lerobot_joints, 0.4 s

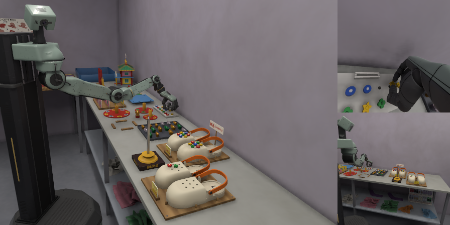R joints -50 63 43 -29 -82 51, 663 566 35, 0 0 -100, 100 -5 0, 4, tips 22 38 129, 25 70 131, 8 52 82, -13 49 73. Torso joints 443. Base. Camera 907 -1289 667, -13 94 -33, 99 15 4
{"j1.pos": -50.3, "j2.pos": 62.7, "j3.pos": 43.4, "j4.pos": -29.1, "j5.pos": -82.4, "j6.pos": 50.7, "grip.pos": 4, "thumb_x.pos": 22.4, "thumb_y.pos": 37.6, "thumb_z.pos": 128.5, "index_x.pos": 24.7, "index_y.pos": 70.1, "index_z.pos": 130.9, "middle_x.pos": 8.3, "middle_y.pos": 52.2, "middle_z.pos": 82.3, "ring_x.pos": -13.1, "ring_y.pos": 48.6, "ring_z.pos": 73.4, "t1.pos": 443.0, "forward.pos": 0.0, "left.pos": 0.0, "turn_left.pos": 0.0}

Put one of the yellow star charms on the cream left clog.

{"j1.pos": -50.3, "j2.pos": 63.1, "j3.pos": 43.7, "j4.pos": -29.0, "j5.pos": -83.2, "j6.pos": 50.3, "grip.pos": 2, "thumb_x.pos": 22.3, "thumb_y.pos": 39.6, "thumb_z.pos": 127.6, "index_x.pos": 25.3, "index_y.pos": 67.3, "index_z.pos": 130.0, "middle_x.pos": 8.3, "middle_y.pos": 52.5, "middle_z.pos": 82.1, "ring_x.pos": -13.1, "ring_y.pos": 49.5, "ring_z.pos": 72.1, "t1.pos": 443.0, "forward.pos": 0.0, "left.pos": 0.0, "turn_left.pos": 0.0}
